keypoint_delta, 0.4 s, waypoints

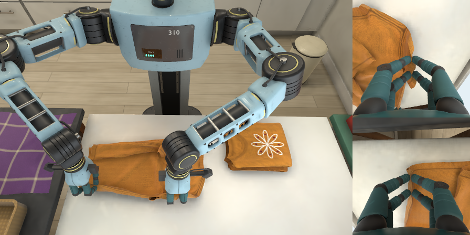R -282 702 196, 0 99 -16, 1 16 99, 0, tips 19 -9 129, 19 6 127, -19 7 128, -19 -9 128. L -8 669 163, -6 98 -19, 7 -18 -98, 0, tips 19 8 132, 19 -7 132, -19 -6 131, -19 9 132. Base. Camera 749, -1 84 54, 100 1 0

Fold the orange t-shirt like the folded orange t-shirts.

R500496535500491474500496473t500517492i500477485m500475484r500526484 L503489554496492478499496478t500474485i500536475m500534476r500463475 B500500500
